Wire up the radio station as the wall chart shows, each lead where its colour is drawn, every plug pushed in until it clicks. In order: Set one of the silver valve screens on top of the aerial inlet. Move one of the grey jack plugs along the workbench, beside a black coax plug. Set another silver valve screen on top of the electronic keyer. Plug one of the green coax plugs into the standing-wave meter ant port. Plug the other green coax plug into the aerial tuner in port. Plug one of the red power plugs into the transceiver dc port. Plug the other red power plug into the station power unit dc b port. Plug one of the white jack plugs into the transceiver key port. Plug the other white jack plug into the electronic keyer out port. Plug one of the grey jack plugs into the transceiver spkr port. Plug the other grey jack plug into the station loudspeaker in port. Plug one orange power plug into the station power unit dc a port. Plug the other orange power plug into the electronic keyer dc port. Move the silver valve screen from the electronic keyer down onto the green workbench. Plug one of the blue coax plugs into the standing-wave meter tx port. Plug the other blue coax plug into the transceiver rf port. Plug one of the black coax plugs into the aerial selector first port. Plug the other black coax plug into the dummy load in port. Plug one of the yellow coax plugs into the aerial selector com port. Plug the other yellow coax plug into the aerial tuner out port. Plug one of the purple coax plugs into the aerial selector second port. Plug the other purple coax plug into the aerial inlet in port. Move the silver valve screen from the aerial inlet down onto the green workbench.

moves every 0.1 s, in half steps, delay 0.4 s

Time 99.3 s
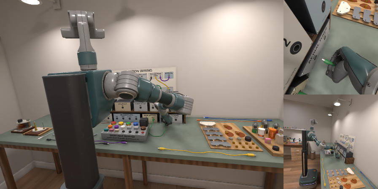C513 R542630522472583548590541482002t520534606i518558608m506546562r490544556l478542550e552559425

R497498508
R497498509
R497496509
Rt501513493i503487492
Rt502515492i504485490
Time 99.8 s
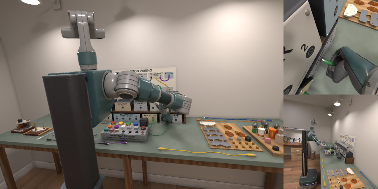C513 R543630527469583547590541488003t519534606i518558608m506546562r490544556l478542550e551559428

Rt502518490i504482488
Rt503520488i505480486
Rt503524484i505477482
R495496507t503526482i506475480
R496494511
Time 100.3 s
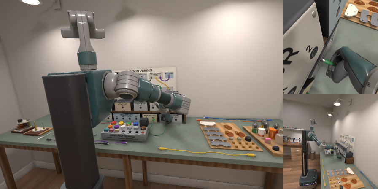C513 R543630528470583547590541487002t518534606i518558608m506546562r490544556l478542550e550560429

R495492513t504525483
R495492515e495492513
R494490517
R495490520
R495490521
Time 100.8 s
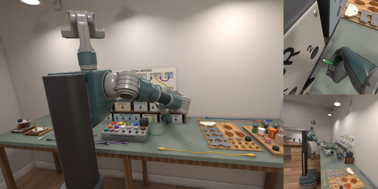C513 R543630528470583547590541487001t518535605i518558608m506546562r490544556l478542550e550560430

R494488523
hold
hold
hold
hold
